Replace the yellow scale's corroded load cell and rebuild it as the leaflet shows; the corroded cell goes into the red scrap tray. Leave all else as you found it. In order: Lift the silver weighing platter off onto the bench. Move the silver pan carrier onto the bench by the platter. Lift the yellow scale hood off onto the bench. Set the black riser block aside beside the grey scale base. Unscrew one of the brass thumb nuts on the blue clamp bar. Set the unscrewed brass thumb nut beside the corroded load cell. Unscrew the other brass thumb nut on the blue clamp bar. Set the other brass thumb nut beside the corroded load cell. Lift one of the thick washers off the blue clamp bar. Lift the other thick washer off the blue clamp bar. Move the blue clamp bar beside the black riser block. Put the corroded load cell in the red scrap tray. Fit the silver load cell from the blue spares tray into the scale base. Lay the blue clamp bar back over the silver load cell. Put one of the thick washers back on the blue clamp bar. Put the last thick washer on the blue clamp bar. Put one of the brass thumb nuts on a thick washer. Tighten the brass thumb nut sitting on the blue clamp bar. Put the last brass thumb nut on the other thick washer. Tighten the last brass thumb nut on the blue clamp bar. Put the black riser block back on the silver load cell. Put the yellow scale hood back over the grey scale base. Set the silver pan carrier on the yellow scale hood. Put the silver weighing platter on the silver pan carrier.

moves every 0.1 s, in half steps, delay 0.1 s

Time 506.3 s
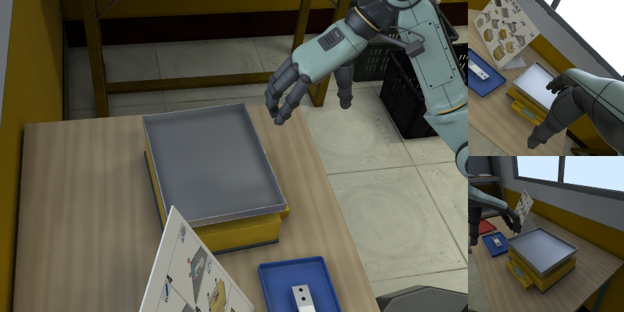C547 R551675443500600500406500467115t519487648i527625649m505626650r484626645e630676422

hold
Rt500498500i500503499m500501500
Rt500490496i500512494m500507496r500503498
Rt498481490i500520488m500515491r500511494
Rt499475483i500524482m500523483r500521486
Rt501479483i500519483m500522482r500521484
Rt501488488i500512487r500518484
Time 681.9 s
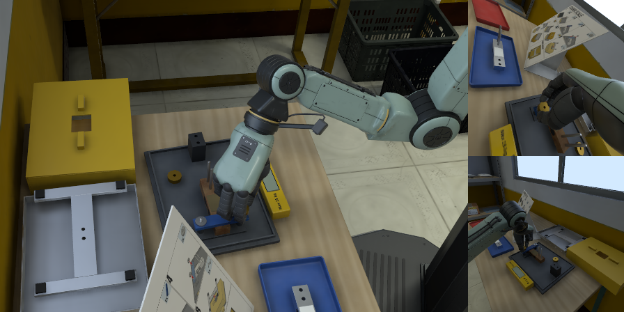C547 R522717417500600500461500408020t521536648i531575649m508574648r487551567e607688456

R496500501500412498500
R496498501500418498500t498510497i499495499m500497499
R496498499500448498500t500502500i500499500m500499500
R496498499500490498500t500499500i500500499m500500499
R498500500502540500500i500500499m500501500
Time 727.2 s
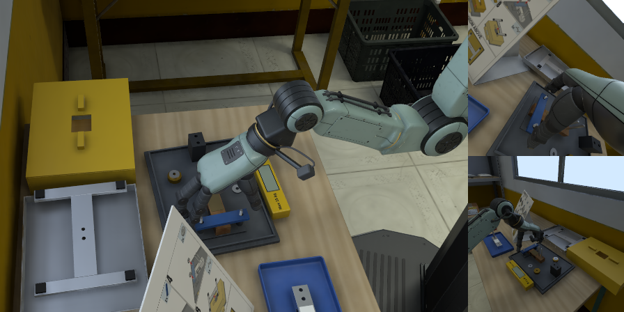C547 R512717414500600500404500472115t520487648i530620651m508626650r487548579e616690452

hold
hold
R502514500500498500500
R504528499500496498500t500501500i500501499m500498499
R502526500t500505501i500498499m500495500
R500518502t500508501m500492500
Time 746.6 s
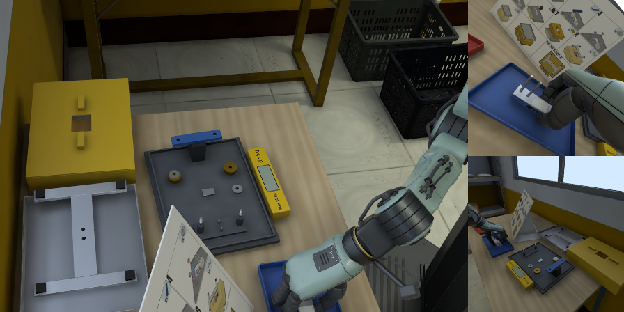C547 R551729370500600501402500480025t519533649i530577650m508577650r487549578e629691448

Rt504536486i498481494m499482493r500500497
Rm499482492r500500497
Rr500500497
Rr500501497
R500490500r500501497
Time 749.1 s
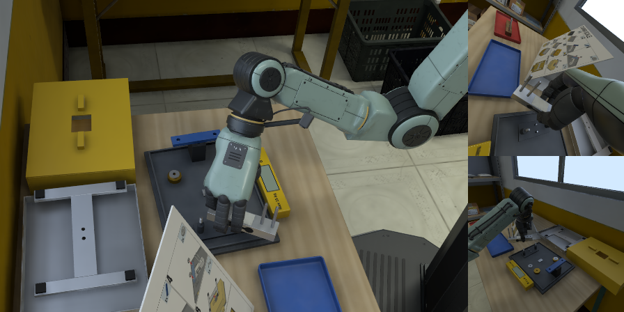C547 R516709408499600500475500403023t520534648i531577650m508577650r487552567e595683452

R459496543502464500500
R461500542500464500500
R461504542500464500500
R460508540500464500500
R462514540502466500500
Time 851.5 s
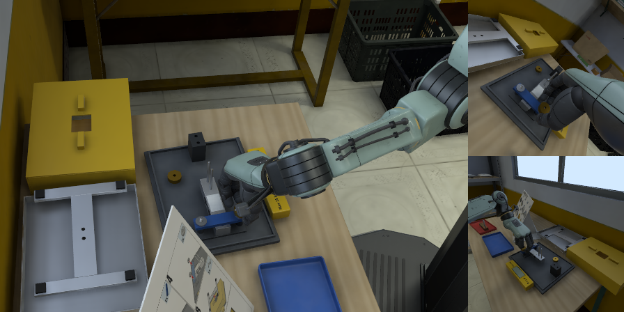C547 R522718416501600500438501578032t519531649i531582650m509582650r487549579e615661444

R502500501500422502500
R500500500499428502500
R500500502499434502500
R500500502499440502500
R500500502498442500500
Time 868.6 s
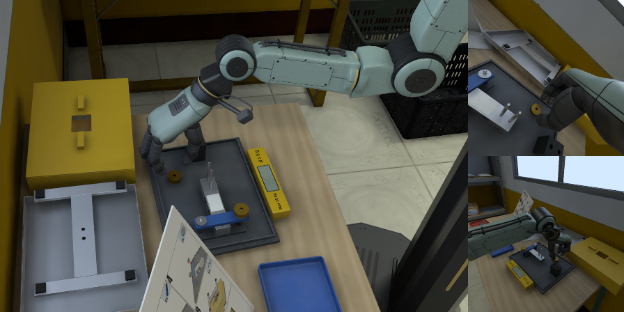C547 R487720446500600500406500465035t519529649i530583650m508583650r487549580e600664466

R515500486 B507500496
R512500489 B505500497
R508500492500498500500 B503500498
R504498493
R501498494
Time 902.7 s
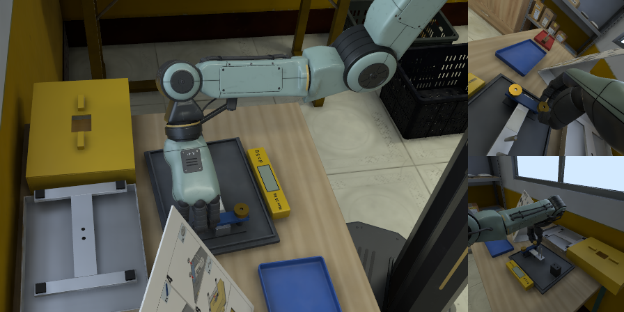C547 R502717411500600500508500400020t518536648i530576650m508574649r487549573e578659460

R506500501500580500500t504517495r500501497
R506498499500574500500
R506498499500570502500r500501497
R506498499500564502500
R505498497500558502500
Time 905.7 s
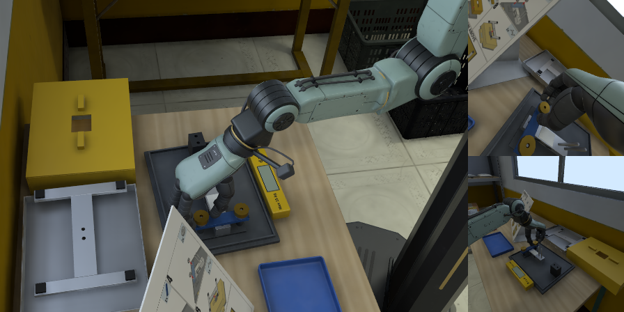C547 R503717411500600500411500455031t519531649i530581650m507581649r487548574e606664465

R498500500500448500500r500500505
R500502500500446500500m500501500r500500504
R500500500500446500500r500500502
R499500502500446498500
R499500502500440498500
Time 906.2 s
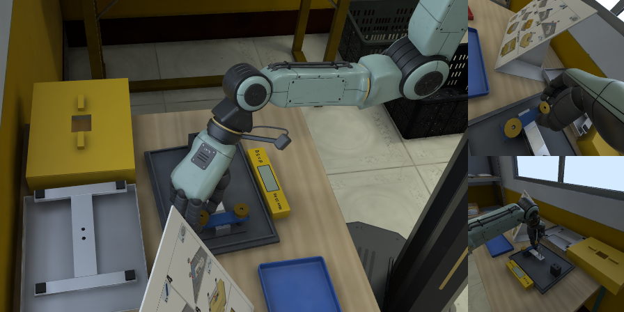C547 R503717411500600500445500417032t520530649i530581650m508582649r487548579e598664464

R498500500500434498500
R498500500500432498500
R500500500500424500500
R500500500502416500500
R498500500501414498500
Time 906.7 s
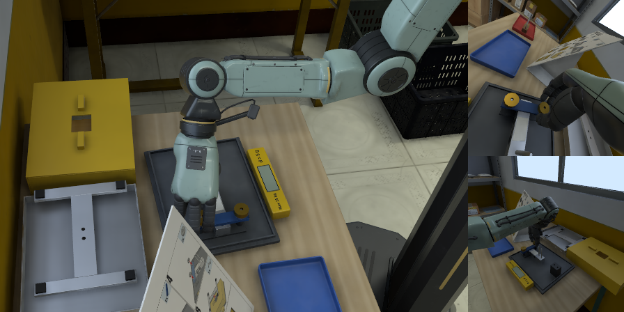C547 R503717411499600500512500401032t520530649i530581650m508582649r487548579e578659460

R498500499501412498500
R500500498501410498500t500502500i500497500m500498500
R500498500501410498500t500505500i500494500m500496500
R500498500502416500500m500496500
R502498500502442500500t500504500i500495500m500496500
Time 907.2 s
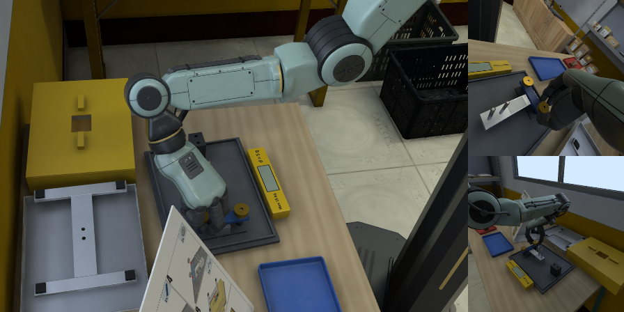C547 R502717411500600498582499443025t520533649i531577650m508579649r487548579e555646450

R502498500504472499500t500499500i500499499m500496500
R500498500504490499500t500501499i500498499m500501500
Rt500508498i499495498m500499499r500500499
R500500500t501515496i499492498m500496498r500500496
Rt501518495i499490497m500493497
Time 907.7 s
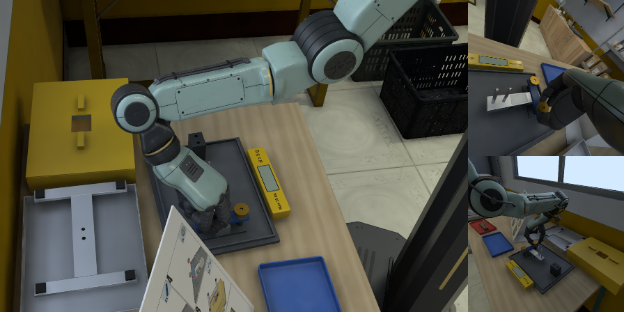C547 R502717411500600500589500454021t519535648i531576650m508576649r487548578e552644448

R502500500500506500500m500495498r500500496
R502500501500538500500t502516496r500500497
R502500501500572500500r500500497
R502500501500588500500r500501497
R502500501500590500500r500501497
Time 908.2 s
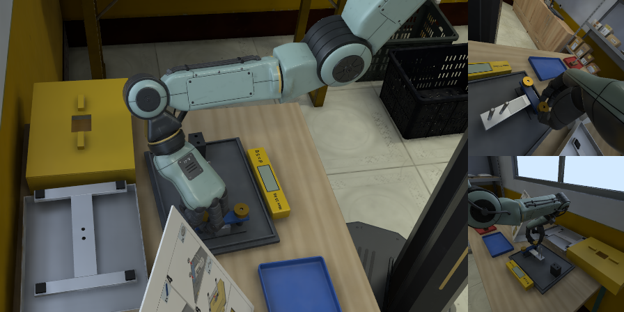C547 R502717411500600500559500419020t518536648i531575650m508574648r487549572e562651454

R502500501498590500500
R504500501498588500500t504516496r500501497
R504500501500586500500
R504500499500580502500
R504500499500576502500t505516496r500502499
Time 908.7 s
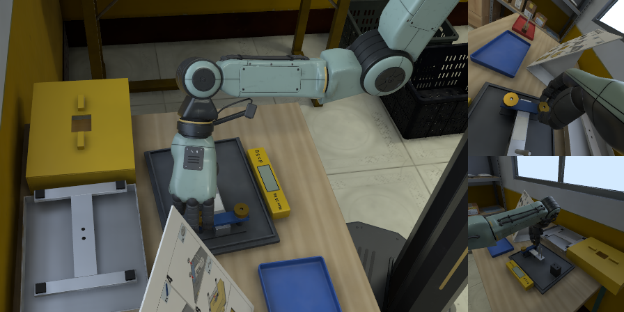C547 R502717411501600500481500402020t518536648i531575650m508575648r487550568e586661462

R504500499499572502500
R504500499499564502500
R504498499500558500500
R503500497500556500500
R503500497500554502500
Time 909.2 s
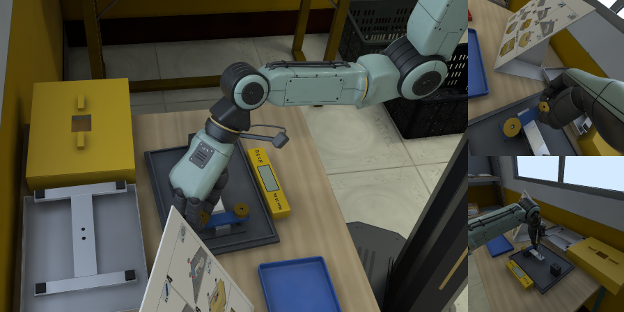C547 R503717411501600500428501431020t518536648i531575650m508575648r487552568e602664464

R503498497500552502500t506516495m499495498
R503500497500552502500
R503500497500552502500
R503498497500552500500
R501498496502552500500
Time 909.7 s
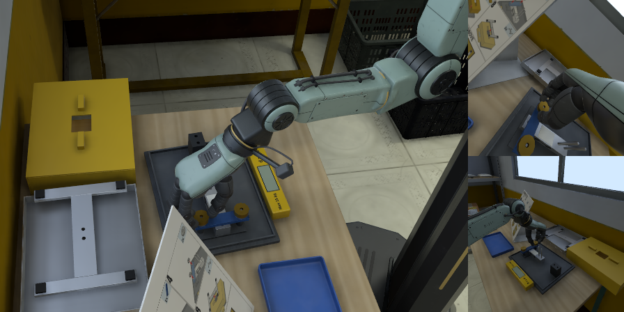C547 R503717411500600499403500475020t519537648i531576650m507575648r487552568e606664465

R501498496502554500500i498488497
R501498496500554500500
R501498496500556500500
R501498496502562500500
R501500496502564500500
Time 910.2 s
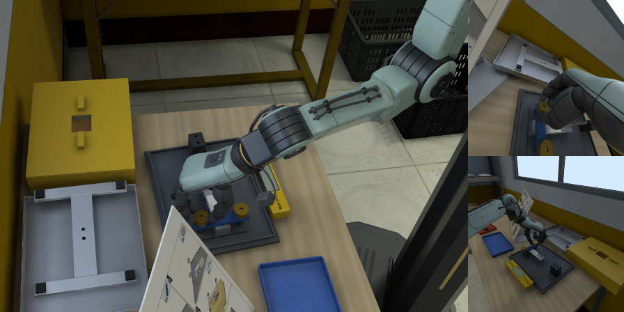C547 R503717411500600499404500529020t520537648i531576650m507575648r487552568e601664460

R501498496502556500500t503508498i499494498m500497499
R501498496502536500500t500501500i500499500m500499500
R499500496502504500500t500499500i500501500m500501500
R500500498500464498500
R500500500500438498500t501499500i500501500m500501500
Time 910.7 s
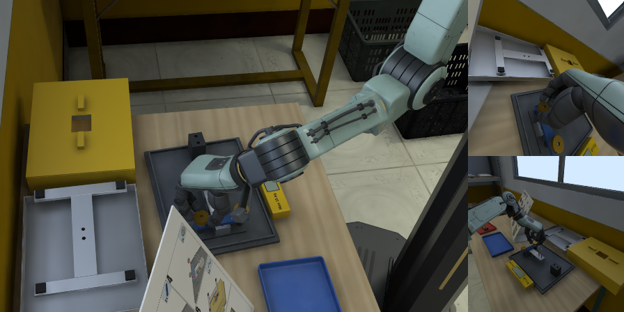C547 R503717411500600500410501543023t519535648i532578650m507577649r487552568e598663457

R500500500500434500500i500501500m500501500
R500500500499440502500t500497500i500503500m500503500
R500500500499444502500
R500500500500446500500m500502500
R500498502500448500500r500499501
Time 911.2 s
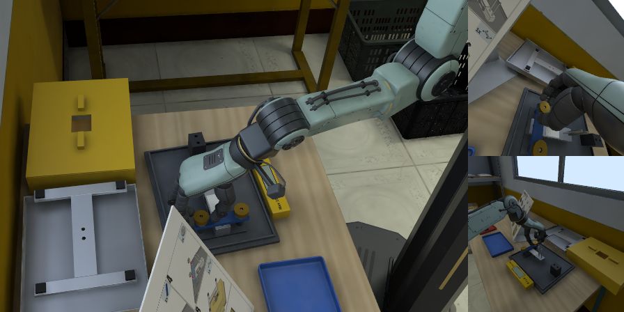C547 R503717410501600500401501486029t519532648i532581651m507580649r487552568e605664464

R500500502498448500500t500499500r500498505
R499500502498448500500i499500500m501501501r500499506
R499500502498450500500r500499506
R498500500500448500500t500499501r500499506
R500502500500446500500r500498505
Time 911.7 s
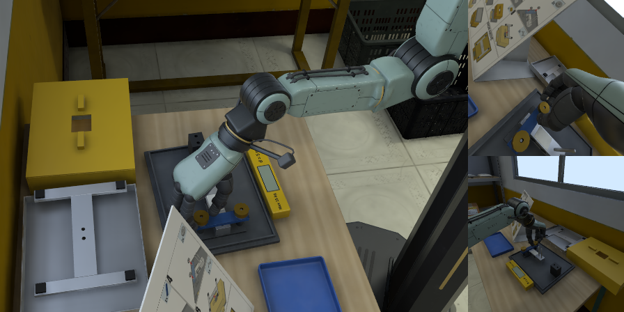C547 R503717411500600500420500440031t519531648i531582651m508581650r487550576e604664465

R500500500500446500500r500499504
R499500502500446500500
R499500502500442498500
R498500500500436498500
R498500500500432500500
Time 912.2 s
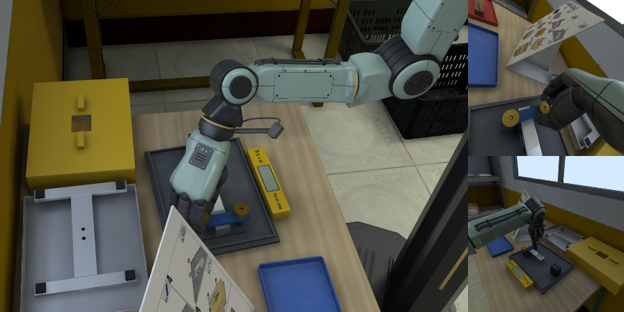C547 R503717411500600500465499406031t519531649i531582651m508581650r487549579e592663463

R498500500502426500500
R500500500501418498500
R500500500501414498500
R498500500501412498500
R498500499501410498500t500503499i500496499m500498500
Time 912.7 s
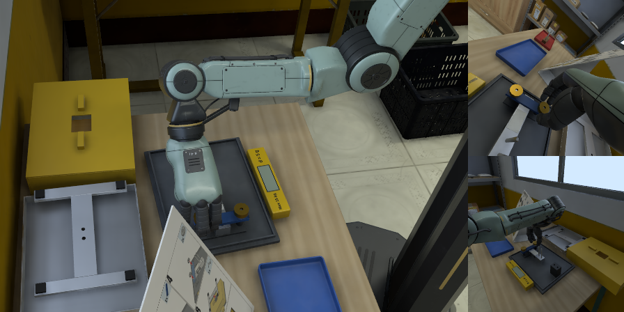C547 R503718411499600499541500409031t519531649i531582651m508581650r487549579e569655457

R500498498501410498500t500506499i500493499m500495500
R502498500502412500500t500506500
R502498500502436500500t500499500i500496500m500495500
R501498498503470497500t501503499i500499499m500499499
R500498500504518499500t501510497i499496498m500497498r500500497
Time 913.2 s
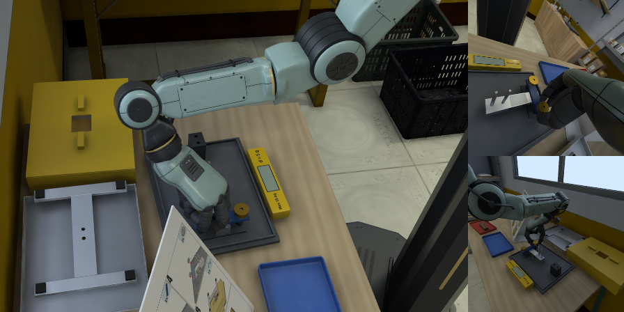C547 R502717410500600499588499452023t519533649i531576650m508575650r487549579e553644448

R500500502502564500500t502518495i499493497m500495497
R503500503500586500500r500500496
R503500503500592500500i499492499m500495499r500500497
R504500501500590500500i499492498r500500497
R504500501500590500500t504515496m499494498r500500497
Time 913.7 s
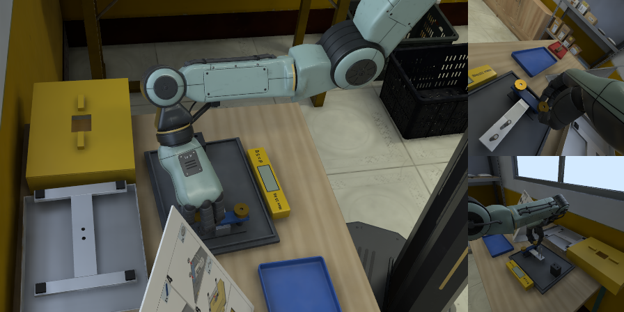C547 R502717411500600500532500405020t518536648i531575650m508574649r487549574e571656458

R504500501500588500500r500501497
R506500501500582500500
R506500501500576500500m500495498r500501497
R506500499500572502500
R506498499500566502500t505516496i498492498r500501497
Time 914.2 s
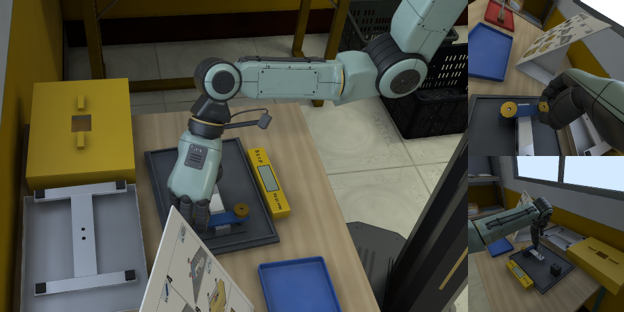C547 R502718411501600500457500410019t518536648i531575649m508574648r487550570e593663463

R506498499500560502500
R506500499500556502500
R505500497500556500500r500501499
R505498497500554500500
R503498497500552502500
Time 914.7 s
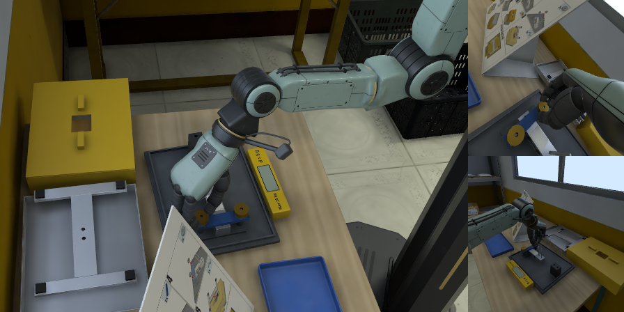C547 R503717411501600500416500445020t518536648i530576650m508574649r487551568e604664465

R503500497500552502500
R503498495500552500500
R503498495500554500500
R503500495500554500500
R503498495502554500500
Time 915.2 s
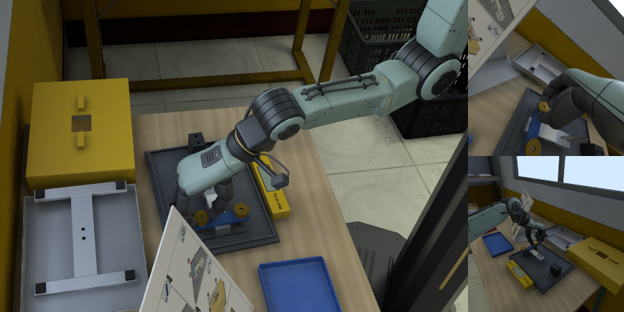C547 R503718411500600499400500493019t518537648i530576650m508574649r487552567e605664464

R503498495502556500500
R501500496500560500500
R501498494500564500500
R501498494502560500500t503509497i499494498m500496498
R501498496502540500500t501502500i500498500m500499500
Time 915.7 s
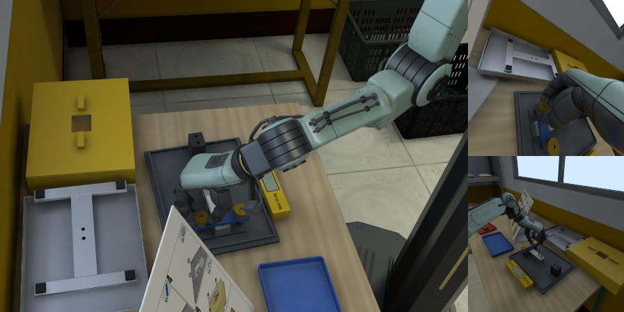C547 R503718411500600499412500547020t518537648i530577650m508575649r487552567e598663456

R501498496502520500500t500499500i500501500m500501500
R499498496500508500500
Rt500499500i500501500
Rm500500499
Rt501496500i500503500m500503500
Ri500503500m500503500
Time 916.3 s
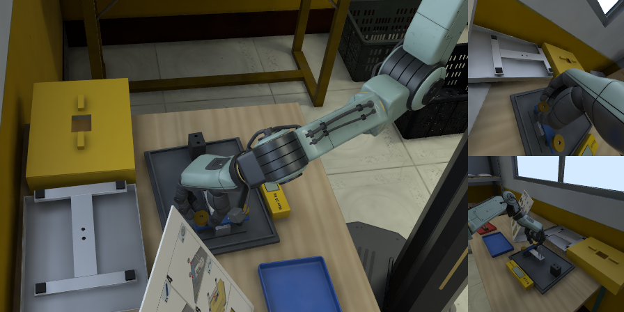C547 R503717411500600500417500555024t518534648i531579650m508577649r487552567e596662454

Rt500498500m500503500
Rt500499500m500501500r500499501
Rm500501500r500498506
Rt501499500
Rm500501501r500499507
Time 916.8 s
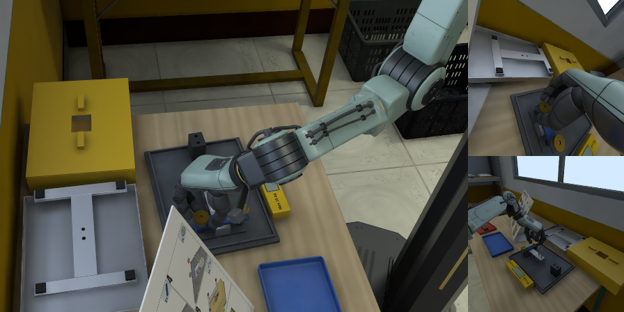C547 R503717411500600500417500555030t518531648i531582650m508580649r487550571e596662454

Rr500499506
Rr500499505
Rr500499504
hold
R500500502
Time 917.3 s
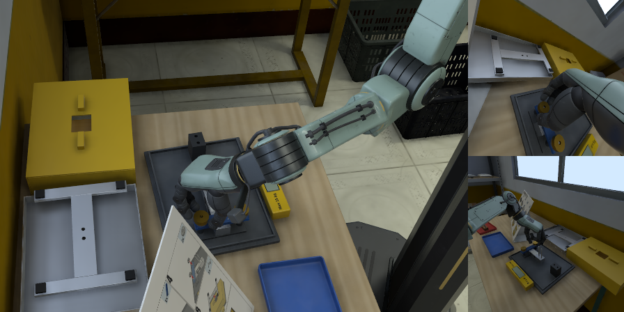C547 R503717411500600500417500555032t519531648i531582650m508581650r487548580e596662454

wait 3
R499500502
R497502503500496500500
R497502503500472500500
R499500502500444500500
R502498501500434500500
